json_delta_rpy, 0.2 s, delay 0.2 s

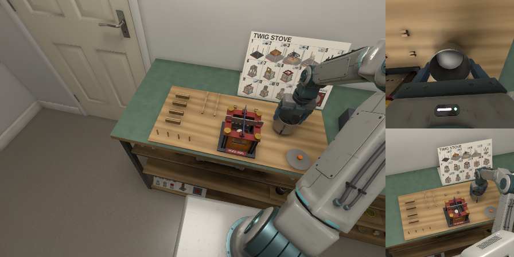R 563 -134 80, 0 0 -100, -3 -100 0, 90. Camera -5 164 709, 57 11 -81, 19 -98 0

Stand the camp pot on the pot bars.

{"arm": {"position": {"x": -10.0, "y": 21.2, "z": 40.3}, "rotation": {"roll": -0.1, "pitch": -0.1, "yaw": 6.8}, "grip": 0.76}}
